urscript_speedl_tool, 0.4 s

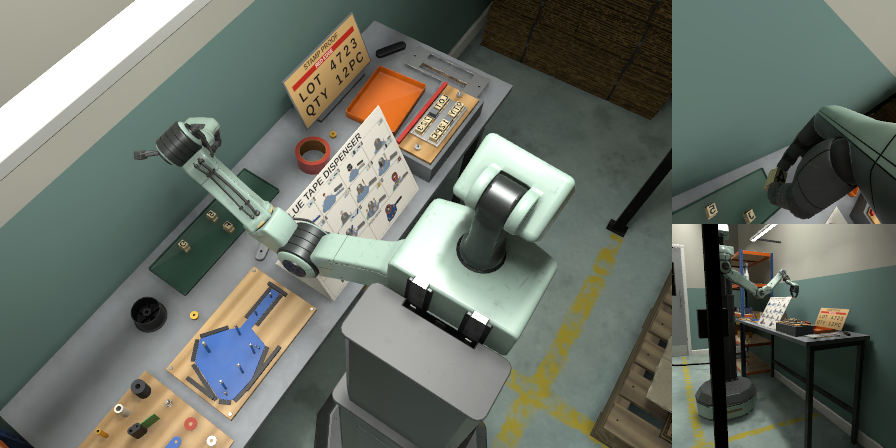R -345 1163 852, -1 100 3, 4 -3 100, 7, tips 20 38 148, 21 73 150, 8 53 76, -14 51 68. Base. Camera 2296, -2 87 50, 100 2 0

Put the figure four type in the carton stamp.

speedl(in_tool([-0.213, 0.151, -0.096, 0.00, 0.01, -0.36]), a=5)
rq_move(255)
set_thumb([0.000, 0.000, 0.000])
set_index([0.000, 0.000, 0.000])
set_middle([0.000, 0.002, -0.002])
set_ring([0.000, 0.002, 0.000])
set_base([0.000, 0.000, 0.000])
